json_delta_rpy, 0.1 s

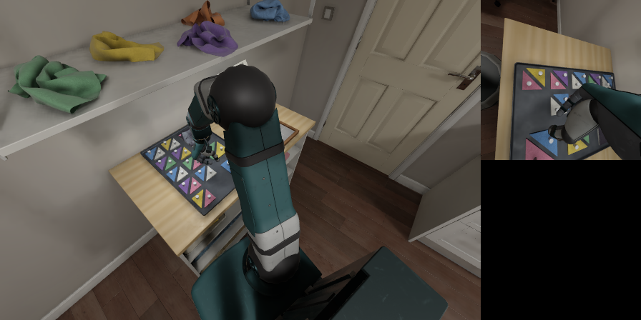R 495 -67 157, -19 -53 -83, 50 68 -54, 11, tips 15 28 124, 15 65 125, 6 44 74. Base. Camera 4 129 769, 54 -37 -76, -56 -83 0

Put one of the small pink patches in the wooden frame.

{"arm": {"position": {"x": -5.2, "y": 6.4, "z": -6.4}, "rotation": {"roll": 0.0, "pitch": 2.9, "yaw": 8.1}}}
